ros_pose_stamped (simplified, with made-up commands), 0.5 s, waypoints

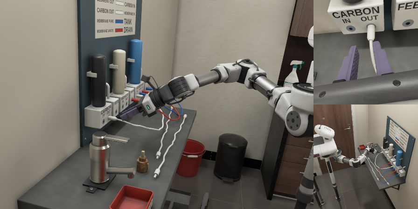R 842 -20 121, 83 11 -55, 12 -99 -1, 25. Camera 569 839 466, 17 -93 -31, -98 -20 7
pose: {position: {x: 0.8417, y: -0.0203, z: 0.1214}, orientation: {x: -0.879, y: -0.052, z: -0.472, w: 0.032}}
gripper: {position: 0.0254}

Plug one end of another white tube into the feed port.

pose: {position: {x: 0.7770, y: -0.0049, z: 0.1117}, orientation: {x: -0.821, y: -0.326, z: -0.436, w: 0.172}}
